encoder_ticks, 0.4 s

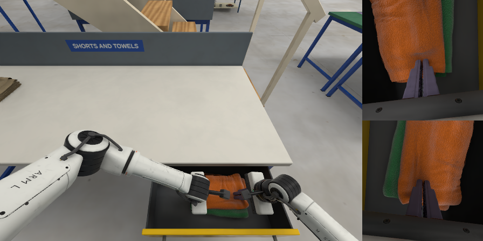R joints -14 38 -20 111 -146 70 -63, 314 -242 665, 16 19 -97, 99 0 16, 4. L joints 60 -1 -117 87 -133 61 17, 314 -77 664, 16 -12 -98, -99 0 -16, 4. Torso joints 390. Base. Head 0 49. Camera 147 0 1356, 65 0 -76, 0 -100 0
1893,2477,1818,3315,389,2843,1326,4,2730,2040,716,3037,529,2744,2240,4,390,0,0,2048,2048,2609

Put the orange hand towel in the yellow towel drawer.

1875,2471,1820,3320,341,2783,1328,7,2729,2035,701,3037,464,2757,2277,7,390,0,0,2048,2048,2609
